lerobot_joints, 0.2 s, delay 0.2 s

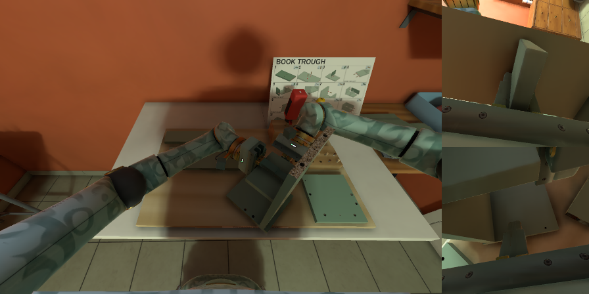R joints 76 43 -86 84 -93 100 48, 427 -174 90, -48 47 -74, 70 71 0, 0. L joints 58 0 -67 61 -73 98 -34, 356 -150 183, -71 -71 1, 0 -2 -100, 15. Torso joints 324. Base. Head 0 50. Camera 149 0 555, 64 0 -77, 0 -100 0
{"right_j1.pos": 75.9, "right_j2.pos": 43.5, "right_j3.pos": -85.9, "right_j4.pos": 83.9, "right_j5.pos": -93.5, "right_j6.pos": 100.5, "right_j7.pos": 48.0, "right_grip.pos": 0, "left_j1.pos": 58.3, "left_j2.pos": 0.0, "left_j3.pos": -67.2, "left_j4.pos": 60.8, "left_j5.pos": -73.0, "left_j6.pos": 98.0, "left_j7.pos": -33.8, "left_grip.pos": 13, "t1.pos": 323.6, "forward.pos": 0.0, "left.pos": 0.0, "turn_left.pos": 0.0, "pan.pos": 0.1, "tilt.pos": 50.0}

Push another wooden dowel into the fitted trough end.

{"right_j1.pos": 80.1, "right_j2.pos": 44.1, "right_j3.pos": -86.1, "right_j4.pos": 81.7, "right_j5.pos": -93.1, "right_j6.pos": 105.8, "right_j7.pos": 44.7, "right_grip.pos": 0, "left_j1.pos": 58.4, "left_j2.pos": 0.0, "left_j3.pos": -67.0, "left_j4.pos": 60.7, "left_j5.pos": -72.8, "left_j6.pos": 98.2, "left_j7.pos": -34.2, "left_grip.pos": 31, "t1.pos": 323.8, "forward.pos": 0.1, "left.pos": 0.0, "turn_left.pos": 0.0, "pan.pos": 0.1, "tilt.pos": 50.0}
